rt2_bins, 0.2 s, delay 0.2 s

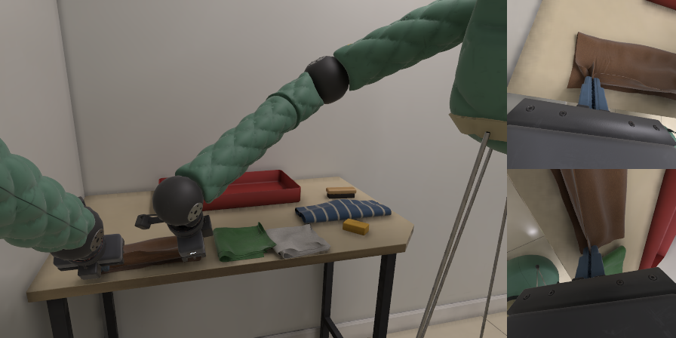R 570 333 24, 44 -41 -80, 74 -33 58, 2. L 647 515 20, 62 -33 -71, -47 -88 0, 3. Base. Camera -55 697 417, 73 -62 -28, -65 -76 0

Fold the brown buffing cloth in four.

0 128 128 128 128 128 128 242 128 129 128 128 128 128 243 128 128 128
